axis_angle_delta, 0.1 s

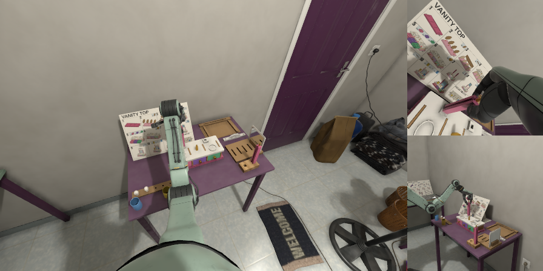R 753 -173 246, 2 -26 -97, 99 -13 6, 12, tips 19 34 149, 21 76 150, 9 54 76, -13 52 68. Base. Head -23 43. Camera 106 -33 805, 67 -29 -69, -40 -92 0

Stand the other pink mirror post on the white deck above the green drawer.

position: 0.0 0.0 0.0; gripper: 1.8; thumb: 0.0 -0.4 0.0; index: -0.1 0.6 0.0; middle: 0.0 -0.1 0.4; ring: 0.0 -0.1 0.6
head: 0.0 0.1
